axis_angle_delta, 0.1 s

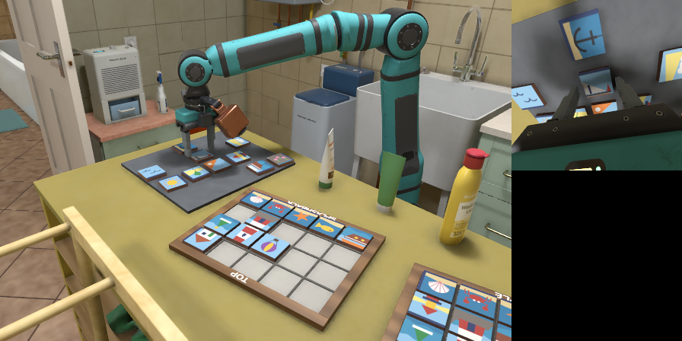R 607 -350 39, 0 0 -100, -100 2 0, 66. Camera 1180 494 507, -60 -64 -47, -73 68 1

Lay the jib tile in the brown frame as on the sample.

position: 0.0 0.0 -1.2; rotation: 0.77 -0.07 -0.64 0.2
